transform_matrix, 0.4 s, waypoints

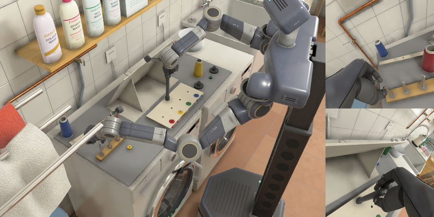R 534 -53 184, 0 0 -100, 28 -96 0, 11, tips 14 33 124, 24 59 125, 6 60 125, -10 43 56, -22 42 51. L 677 405 132, 4 -21 -98, -100 4 -5, 8, tips 15 -30 124, 15 -63 126, 6 -44 74, -10 -41 66, -21 -39 60. Base. Camera 68 1162 1229, 27 -66 -70, -93 -38 0
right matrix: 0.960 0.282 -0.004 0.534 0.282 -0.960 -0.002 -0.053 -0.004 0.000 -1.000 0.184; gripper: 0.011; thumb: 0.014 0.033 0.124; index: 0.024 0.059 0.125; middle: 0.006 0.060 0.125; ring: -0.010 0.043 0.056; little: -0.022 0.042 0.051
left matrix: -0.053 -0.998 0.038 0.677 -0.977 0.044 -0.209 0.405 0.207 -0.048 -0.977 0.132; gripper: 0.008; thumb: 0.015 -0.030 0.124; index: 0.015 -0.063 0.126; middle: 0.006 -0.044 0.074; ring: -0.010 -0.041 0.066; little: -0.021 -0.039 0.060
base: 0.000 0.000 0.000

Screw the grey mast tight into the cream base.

right matrix: 0.893 0.450 -0.004 0.535 0.450 -0.893 -0.004 -0.055 -0.006 0.002 -1.000 0.184; gripper: 0.020; thumb: 0.014 0.028 0.125; index: 0.024 0.064 0.125; middle: 0.007 0.066 0.126; ring: -0.011 0.042 0.056
left matrix: -0.053 -0.998 0.038 0.676 -0.977 0.044 -0.209 0.405 0.206 -0.048 -0.977 0.133; index: 0.015 -0.063 0.125; middle: 0.006 -0.043 0.074
